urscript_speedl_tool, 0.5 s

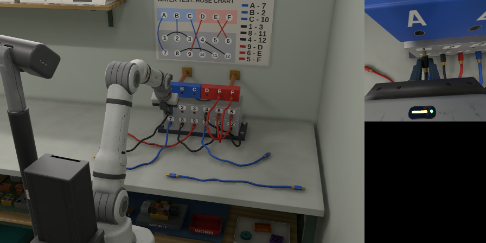R -70 762 1673, 12 85 51, 97 0 -22, 14. Base. Camera 1739, 0 44 90, 100 1 0

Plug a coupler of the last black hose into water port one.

speedl(in_tool([0.014, 0.001, 0.010, 0.00, 0.00, 0.00]), a=5)
rq_move(255)
set_base([0.000, 0.000, 0.000])
